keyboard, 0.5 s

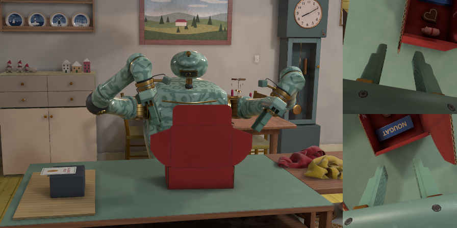R -49 309 1561, 31 95 1, -9 4 -100, 38. L 302 320 1507, -59 80 -13, -7 10 99, 38. Base. Camera 545, 0 18 98, 100 -1 0

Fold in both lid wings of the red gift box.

R> a12 r3 s71 k1 q7 l1
